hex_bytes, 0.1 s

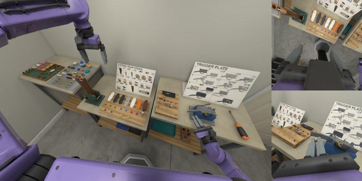R 397 584 249, -6 13 99, 89 -44 12, 8. L -215 273 440, 0 100 0, 100 0 -9, 94. Base. Camera 1530, 0 77 64, 100 0 0

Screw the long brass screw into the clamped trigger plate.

83E7C58158D07A97AFFFF800800800800800800000800800800
